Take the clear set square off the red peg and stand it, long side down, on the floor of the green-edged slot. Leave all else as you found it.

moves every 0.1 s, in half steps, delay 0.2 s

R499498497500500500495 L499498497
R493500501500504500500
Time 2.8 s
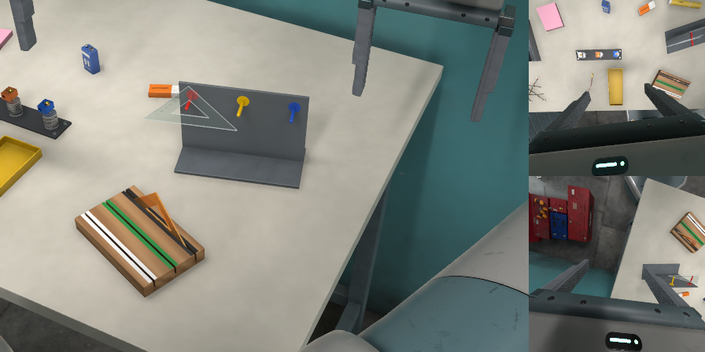C544 R546637426500600500405500531128e575581346 L408641461500600500595500469128e337585416

R480502508500510500484
R461506518500520500500
R443510526500530500488
R428514534500540500500
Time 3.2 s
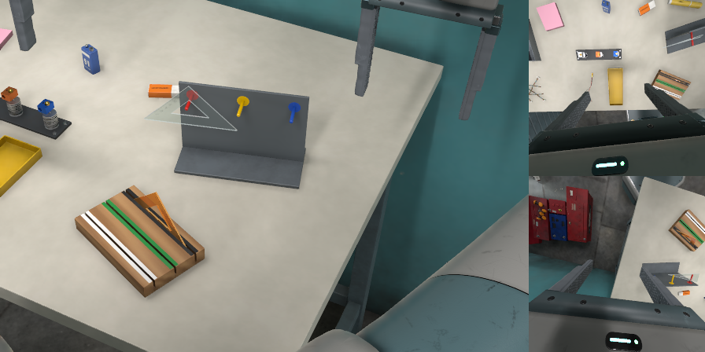C544 R544638427500600500406500535112e574581347 L408641461500600500595500469128e337585416

R419516536500544500488
R414516538500546500500
R413516540503546499488
R415516541503546499500
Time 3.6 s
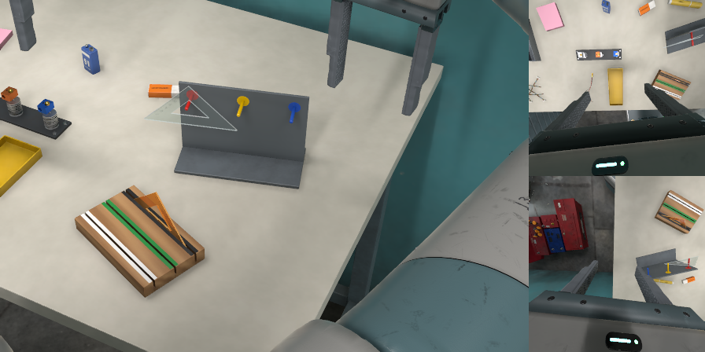C544 R532640433500600499417500555088e567581355 L408641461500600500595500469128e337585416

R415516541502546501488
R416516539500546500500
R416516539500546500488
R416516539502546501500
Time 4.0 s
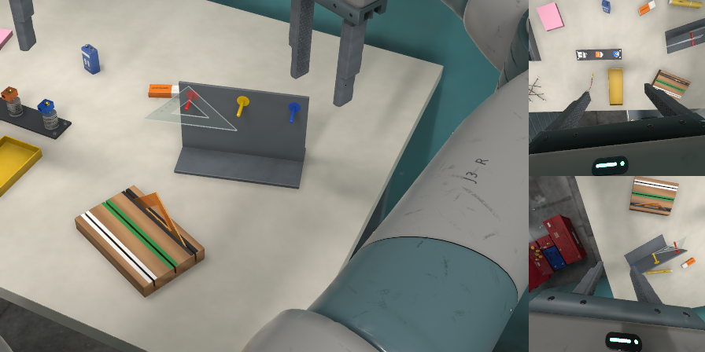C544 R517643441500600500436500577064e557582364 L408641461500600500595500469128e337585416

R416516539502546501487
R416516539502546501500
R416516539503546499488
R420516539503546499500
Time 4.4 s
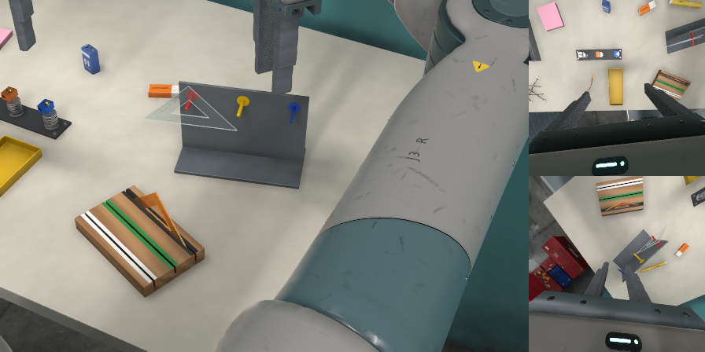C544 R502647449500600499460501591039e544584373 L408641461500600500595500469128e337585416

R428516534503546499491
R434516530502544501500
R437516530502540501497
R431524531502536501500
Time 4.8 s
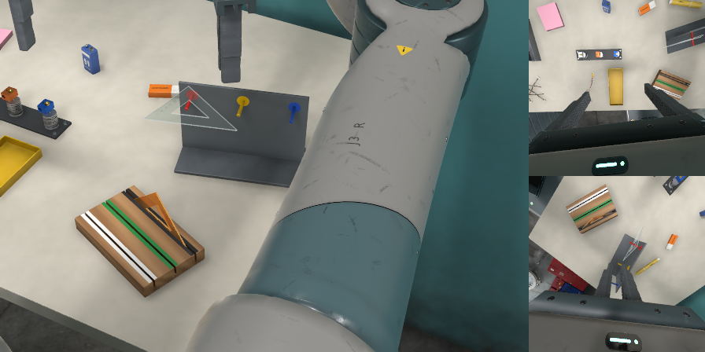C544 R488650456500600500487500599018e530585380 L408641461500600500595500469128e337585416

R422536536502532501500
R428540532501526498500
R447534524501520498500
R470520514503514499500
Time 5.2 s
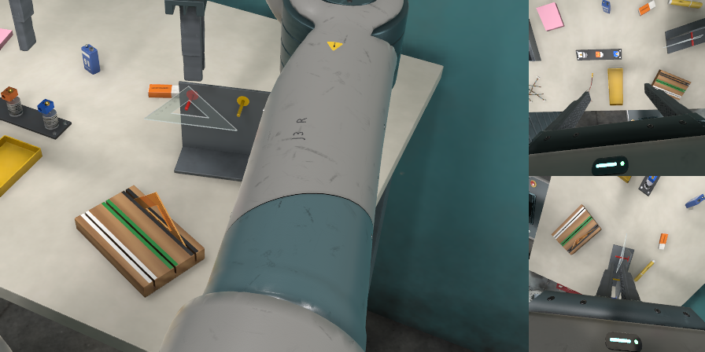C544 R476655462500600500509500600015e515588384 L408641461500600500595500469128e337585416

R486510504502508501497
R496504500502502501497
hold
hold
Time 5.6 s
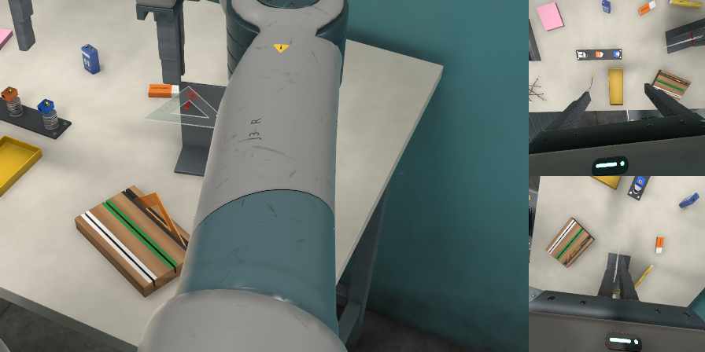C544 R470659465500600500517500599012e504591386 L408641461500600500595500469128e337585416

hold
hold
hold
hold
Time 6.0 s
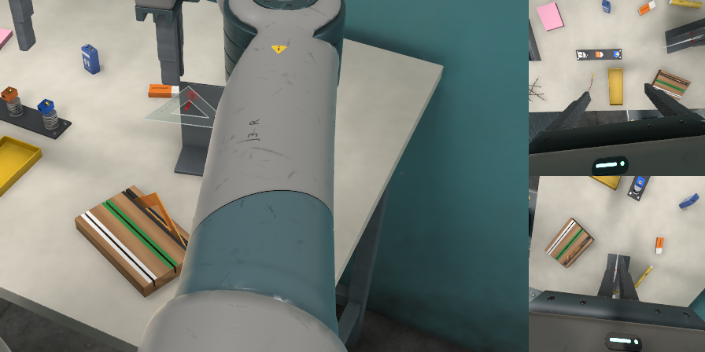C544 R470659465500600500516500599012e503591386 L408641461500600500595500469128e337585416

hold
hold
R503496495
R503494490
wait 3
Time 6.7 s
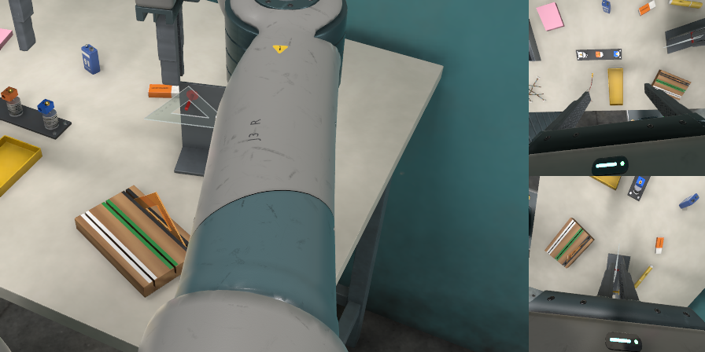C544 R470659465500600500516500599012e504591386 L408641461500600500595500469128e337585416

R502498496
hold
R502502496
R502512496
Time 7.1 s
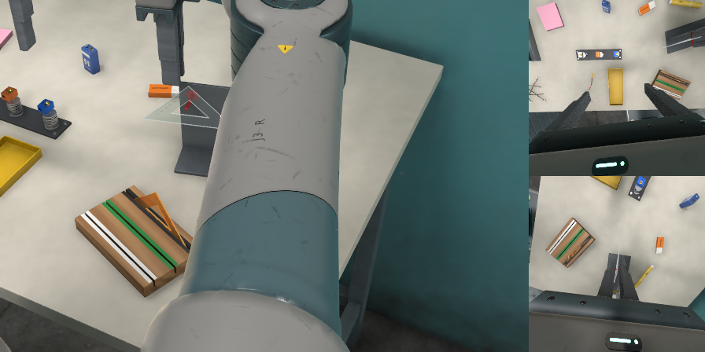C544 R470659465500600500516500599012e505591386 L408641461500600500595500469128e337585416

R501528498
R501544498
R501552498
R502546496
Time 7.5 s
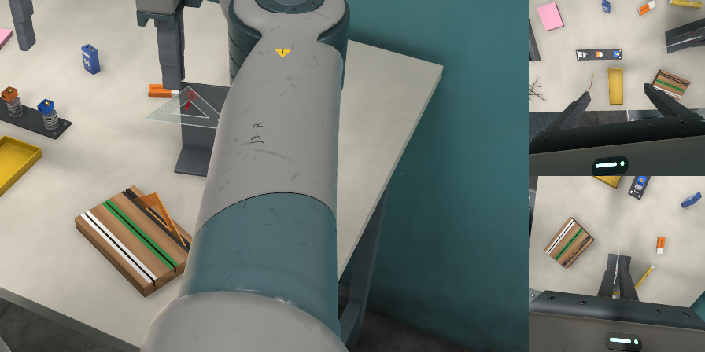C544 R470662465500600500516500599012e504592386 L408641461500600500595500469128e337585416

R502530496
R501516494
R500508496
hold
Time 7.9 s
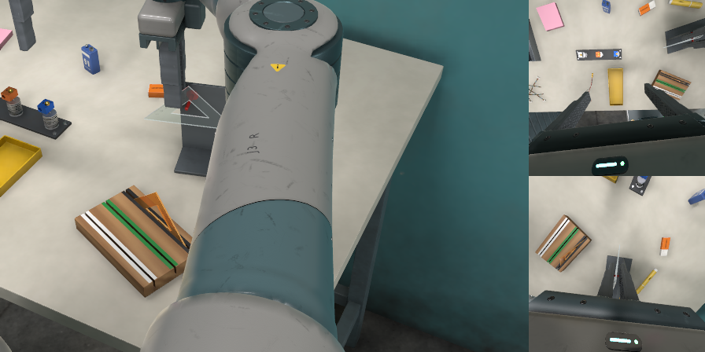C544 R470669465500600500516500599012e504597386 L408641461500600500595500469128e337585416

hold
hold
R502496496500500500488
hold
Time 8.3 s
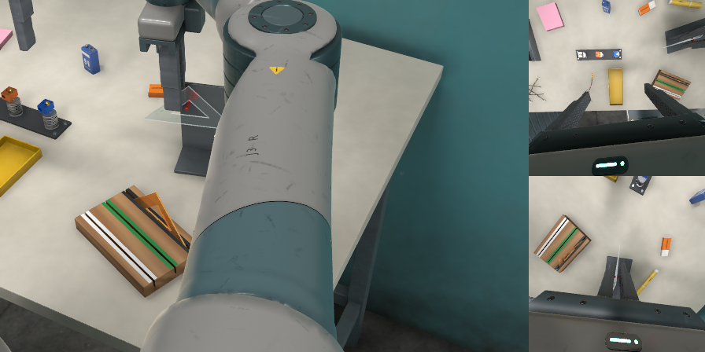C544 R470670465500600500516500599012e503597386 L408641461500600500595500469128e337585416

hold
hold
hold
hold
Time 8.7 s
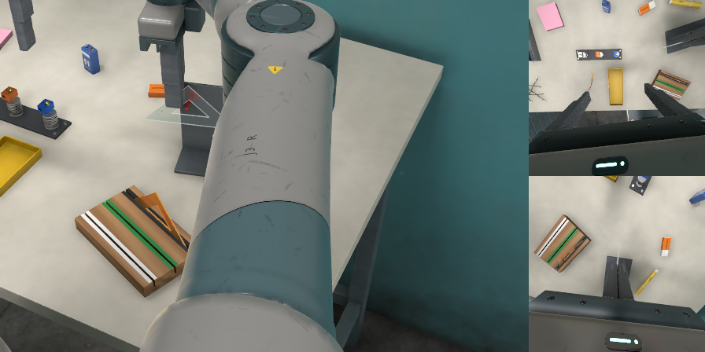C544 R470670465500600500516500599001e503597386 L408641461500600500595500469128e337585416

R500490487
R499482477
R497478462
R496482448
R493480437
R491474432
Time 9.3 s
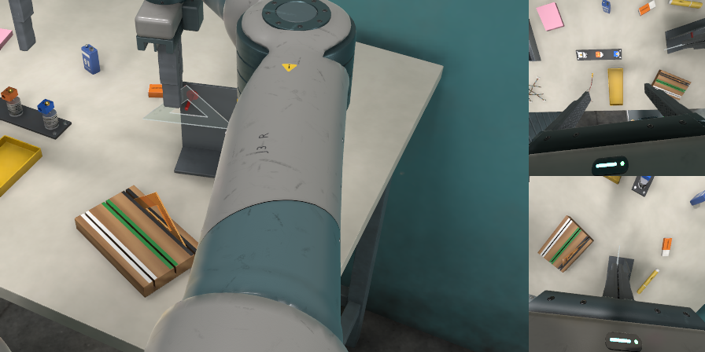C544 R469668463500600500516500599001e508596386 L408641461500600500595500469128e337585416

R487470432500506500500
R484472432500514500500
R481478438498526499500
R480486444496536500500e514488496 Le505504503
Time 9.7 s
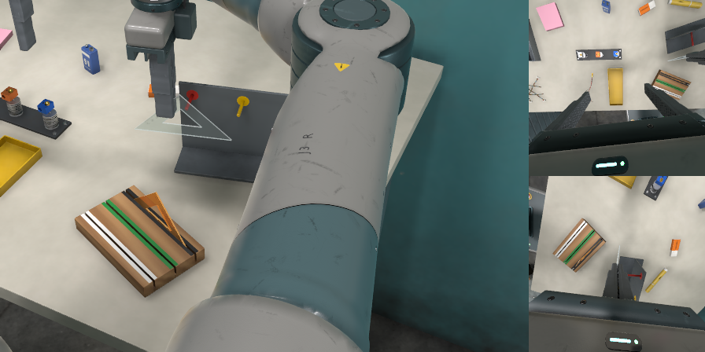C544 R468665452501600501517499599001e519593383 L408641461500600500595500469128e337585416

R479490446496542498500
R479492446496542498500
R476494444499542497500
R476494444498542499500
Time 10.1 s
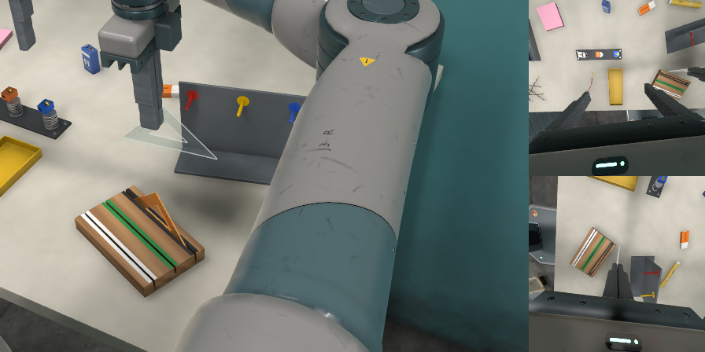C544 R464662442501600500535500594001e524591382 L408641461500600500595500469128e337585416

R477494445498542499500
R480494448496542498500
R482496454496538498500
R483502459496532498500
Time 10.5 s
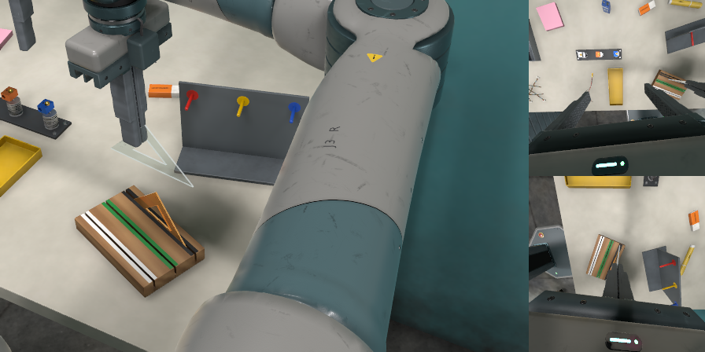C544 R460661433502600499558500582001e525590382 L408641461500600500595500469128e337585416

R487512468498522499500
R493520478
R497518489
hold
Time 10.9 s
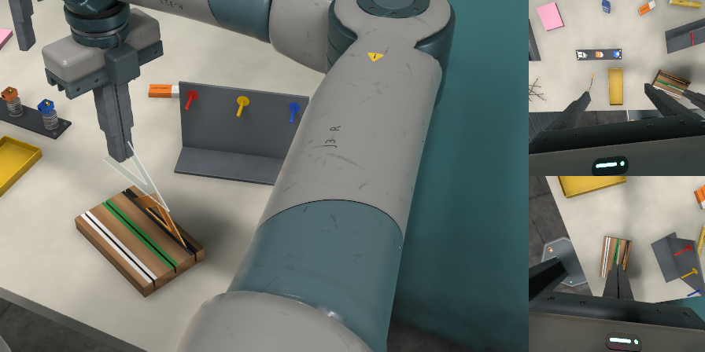C544 R456662426503600497573500568001e525590382 L408641461500600500595500469128e337585416

hold
hold
hold
R502498496
R502504496
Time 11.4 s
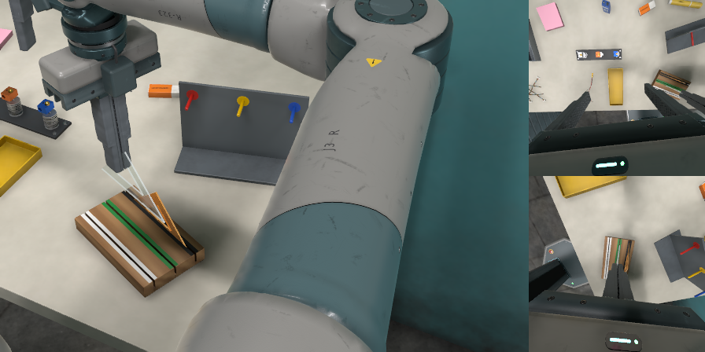C544 R456664425503600496574500567001e525591382 L408641461500600500595500469128e337585416

R502518496
R501536498
R501556498
R501566498
R503564499
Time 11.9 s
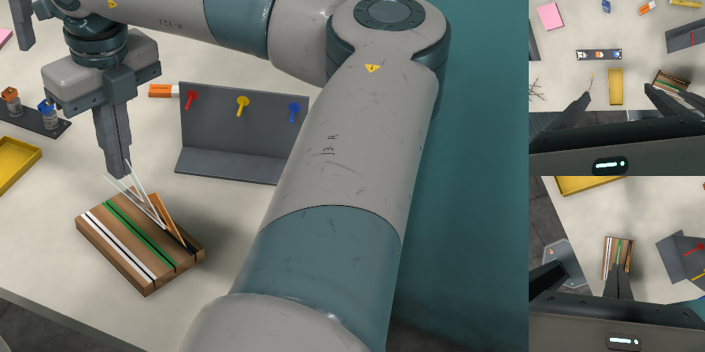C544 R456668425503600496574500567001e525593382 L408641461500600500595500469128e337585416

R501552498
R502534496
R500520496
hold
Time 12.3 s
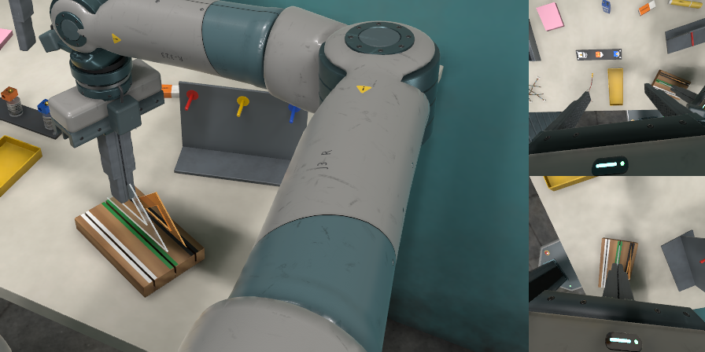C544 R456679425503600496574500567001e524599382 L408641461500600500595500469128e337585416

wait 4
R501498498
R500498500
hold
R501498498
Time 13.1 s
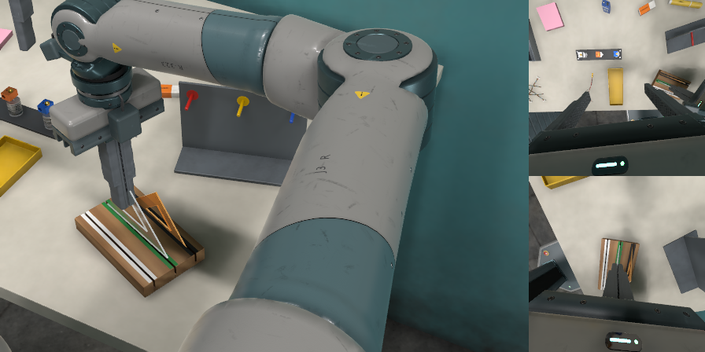C544 R456681425503600496574500567001e524601381 L408641461500600500595500469128e337585416

hold
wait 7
R503504499
R504510500
hold
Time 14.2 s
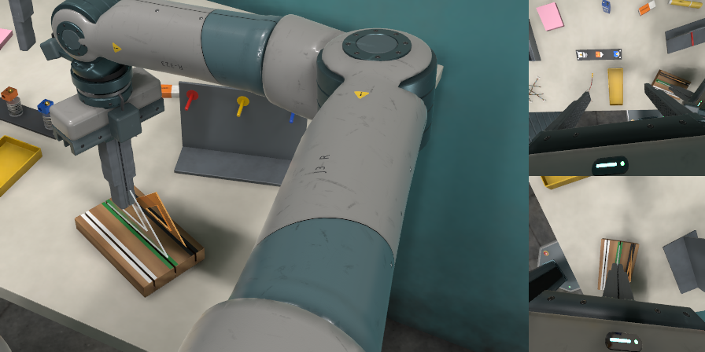C544 R456681426503600496574500567001e524601382 L408641461500600500595500469128e337585416

R503504499
hold
hold
hold
R502502496
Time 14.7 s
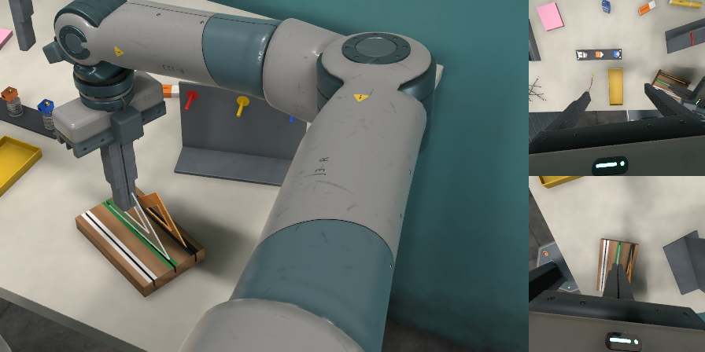C544 R456682426503600496574500567001e524602381 L408641461500600500595500469128e337585416

R500506496
R500510496502500501500
R502512496
R502512496505500503500
R503510495508500506500
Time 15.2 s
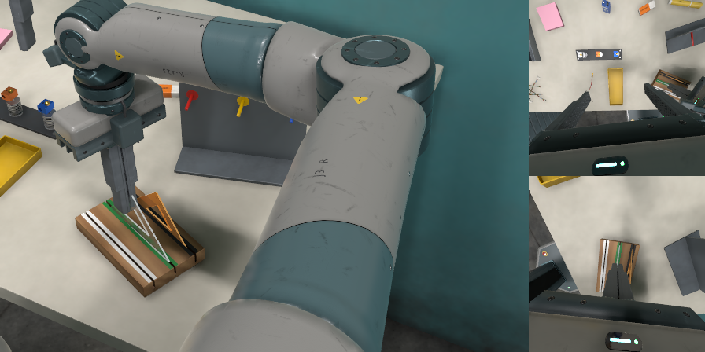C544 R456684426503600497574500567001e524603381 L408641461500600500595500469128e337585416

R503506495508500506500
R505504496506500506500
hold
hold
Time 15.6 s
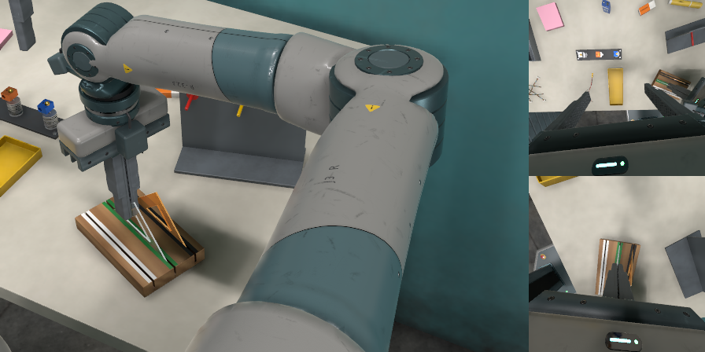C544 R456686425500600500574500567001e527604380 L408641461500600500595500469128e337585416

hold
R501498498500500500515
hold
hold
hold
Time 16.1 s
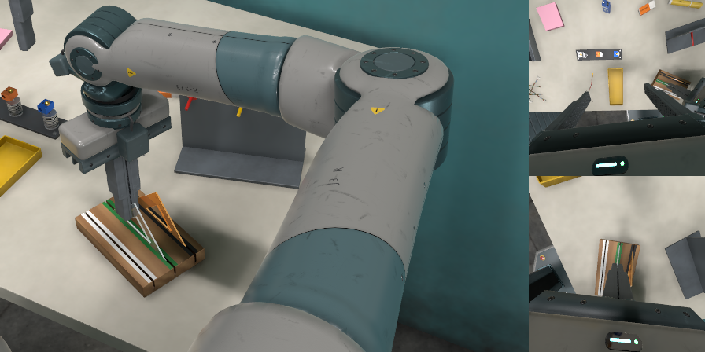C544 R456686426499600501574500567009e528605380 L408641461500600500595500469128e337585416

R502496496
R502482496
R502464496500500500511
R501434498
R499412497500500500527
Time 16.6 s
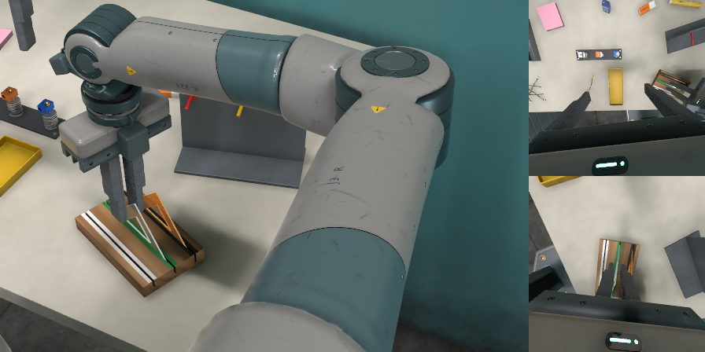C544 R457685425499600501574500567016e528604380 L408641461500600500595500469128e337585416

R500398496
R502400496500500500509
R502418496
R502442496
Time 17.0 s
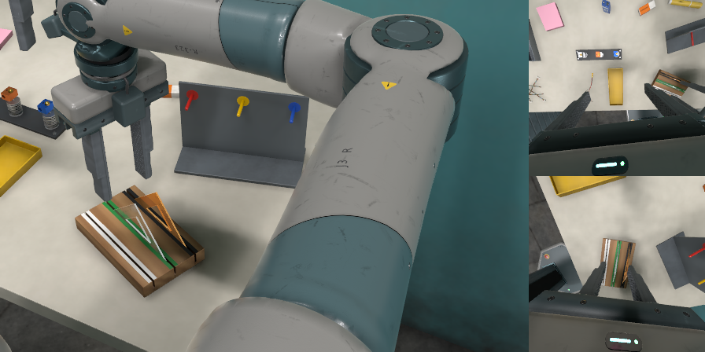C544 R456670425499600502574499567061e529597380 L408641461500600500595500469128e337585416

R501468498
hold
hold
hold
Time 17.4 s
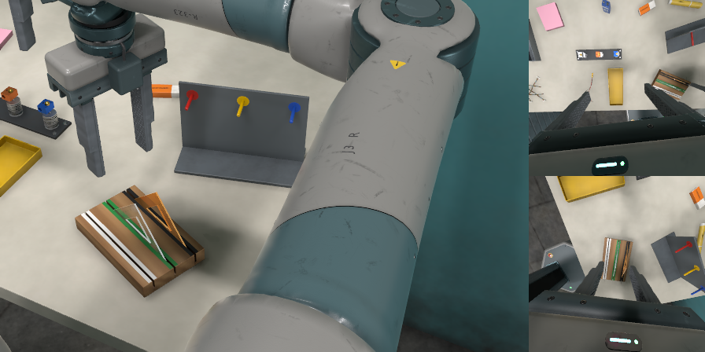C544 R457661425499600501574500567060e530590380 L408641461500600500595500469128e337585416

hold
hold
hold
hold
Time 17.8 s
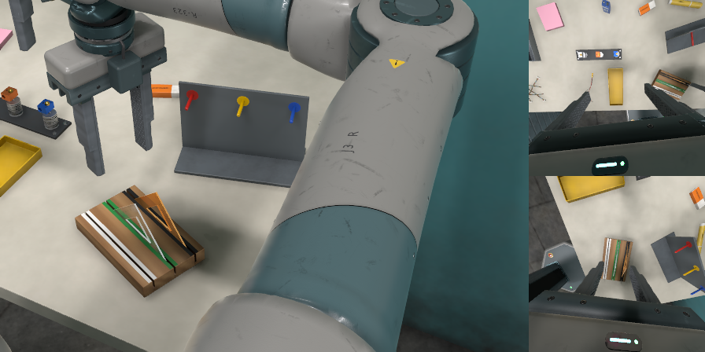C544 R457661425499600501574500567060e530590380 L408641461500600500595500469128e337585416

hold
hold
hold
hold
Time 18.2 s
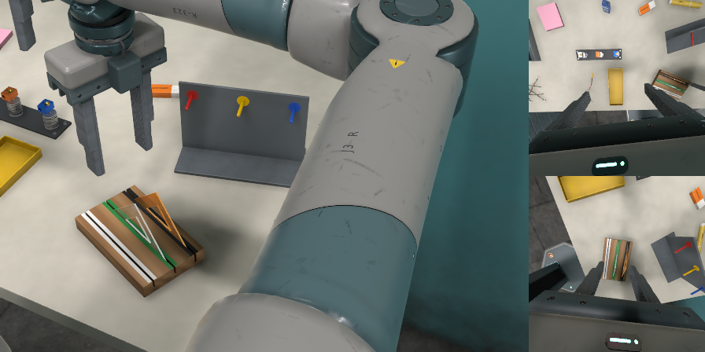C544 R457661425499600501574500567060e530590380 L408641461500600500595500469128e337585416

done
